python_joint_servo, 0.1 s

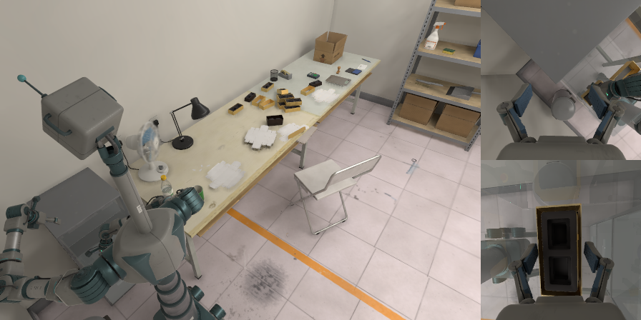R joints 51 5 -81 67 -112 60 -33, 435 123 688, -10 41 -91, 99 0 -10, 80. L joints 73 39 -59 82 -104 82 -8, 631 204 995, 29 -29 -91, -71 -70 0, 96. Torso joints 365. Base. Camera -677 240 2148, 49 -57 -66, -77 -63 -3
right.servo_j([0.890, 0.081, -1.412, 1.161, -1.947, 1.050, -0.570])
right.gripper.move(0.080)
left.servo_j([1.278, 0.676, -1.023, 1.439, -1.823, 1.438, -0.145])
left.gripper.move(0.096)
torso.move(0.365)
base.move(0.000, 0.000, 0.000)

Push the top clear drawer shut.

right.servo_j([0.902, 0.087, -1.410, 1.185, -1.946, 1.064, -0.552])
